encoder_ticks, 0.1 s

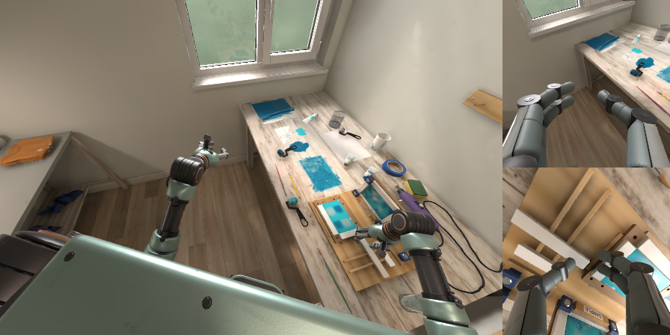R joints -3 31 100 32 -93 -67, 409 -387 71, 3 2 -100, 31 95 2, 31, tips 0 -25 145, 12 24 147, -12 24 146. L joints -5 8 128 0 -63 88, 559 272 295, 87 5 -49, -3 -99 -17, 34, tips 0 26 145, 12 -25 146, -12 -25 146. Torso joints 812. Base. Head 14 52. Camera 126 17 786, 60 15 -79, 24 -97 0
2010,2398,3181,2408,988,1283,31,0,-25,145,12,24,147,-12,24,146,1993,2143,3506,2052,1335,3050,34,0,26,145,12,-25,146,-12,-25,146,812,0,0,2048,2208,2639

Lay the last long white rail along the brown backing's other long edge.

1971,2457,3196,2457,1014,1043,31,0,-25,145,12,24,147,-12,24,146,1994,2143,3506,2052,1335,3050,34,0,26,145,12,-25,146,-12,-25,147,812,0,0,2048,2207,2639
